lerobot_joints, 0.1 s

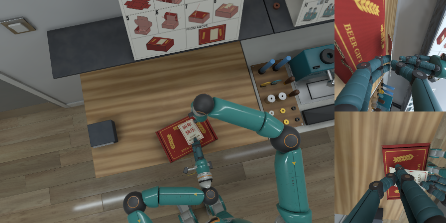R joints 116 50 -82 72 -77 91 46, 592 -146 180, -1 0 -100, -100 -1 1, 0, tips 0 16 142, 12 19 157, -12 19 157. L joints 91 24 -80 120 -2 -100 -84, 491 -98 147, 92 -24 -31, 32 -1 95, 0, tips 0 8 144, 12 -5 146, -12 -4 146. Torso joints 425. Base. Camera 496 38 1193, 16 -8 -98, -43 -90 0
{"right_j1.pos": 116.2, "right_j2.pos": 50.3, "right_j3.pos": -81.8, "right_j4.pos": 71.9, "right_j5.pos": -77.1, "right_j6.pos": 91.5, "right_j7.pos": 46.1, "right_grip.pos": 0, "right_thumb_x.pos": 0.0, "right_thumb_y.pos": 16.1, "right_thumb_z.pos": 142.1, "right_index_x.pos": 11.5, "right_index_y.pos": 19.2, "right_index_z.pos": 157.4, "right_middle_x.pos": -11.5, "right_middle_y.pos": 19.0, "right_middle_z.pos": 157.4, "left_j1.pos": 90.8, "left_j2.pos": 23.7, "left_j3.pos": -79.8, "left_j4.pos": 120.2, "left_j5.pos": -2.0, "left_j6.pos": -100.3, "left_j7.pos": -84.1, "left_grip.pos": 0, "left_thumb_x.pos": 0.0, "left_thumb_y.pos": 8.2, "left_thumb_z.pos": 144.4, "left_index_x.pos": 11.5, "left_index_y.pos": -4.7, "left_index_z.pos": 145.8, "left_middle_x.pos": -11.5, "left_middle_y.pos": -4.4, "left_middle_z.pos": 146.1, "t1.pos": 425.0, "forward.pos": 0.0, "left.pos": 0.0, "turn_left.pos": 0.0}

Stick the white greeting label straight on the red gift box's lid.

{"right_j1.pos": 114.7, "right_j2.pos": 45.1, "right_j3.pos": -82.5, "right_j4.pos": 68.4, "right_j5.pos": -78.5, "right_j6.pos": 89.1, "right_j7.pos": 47.1, "right_grip.pos": 0, "right_thumb_x.pos": 0.0, "right_thumb_y.pos": 34.0, "right_thumb_z.pos": 126.2, "right_index_x.pos": 11.5, "right_index_y.pos": 14.2, "right_index_z.pos": 156.6, "right_middle_x.pos": -11.5, "right_middle_y.pos": 13.2, "right_middle_z.pos": 156.6, "left_j1.pos": 89.4, "left_j2.pos": 24.1, "left_j3.pos": -79.6, "left_j4.pos": 119.4, "left_j5.pos": -0.5, "left_j6.pos": -98.1, "left_j7.pos": -83.8, "left_grip.pos": 0, "left_thumb_x.pos": 0.0, "left_thumb_y.pos": -2.6, "left_thumb_z.pos": 139.1, "left_index_x.pos": 11.5, "left_index_y.pos": 3.1, "left_index_z.pos": 142.1, "left_middle_x.pos": -11.5, "left_middle_y.pos": 3.3, "left_middle_z.pos": 142.2, "t1.pos": 424.8, "forward.pos": 0.0, "left.pos": 0.0, "turn_left.pos": 0.0}
